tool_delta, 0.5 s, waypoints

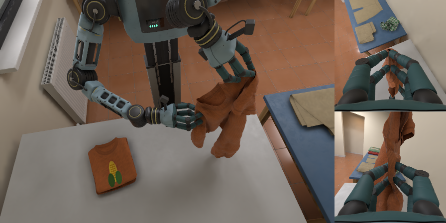R 72 598 357, 100 -7 -6, -8 -23 -97, 0, tips 19 -1 131, 19 15 130, -19 13 131, -19 -3 131. L 171 394 355, 67 72 -17, -27 3 -96, 0, tips 19 4 132, 19 -11 132, -19 -7 132, -19 7 132. Base. Camera 1753, -5 84 53, 100 6 0

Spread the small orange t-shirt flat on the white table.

R526510467535500486500t500526481i500461473m500460472r500536468 L496488504499480486500t500471479i500541469m500540468r500460468 B500499500
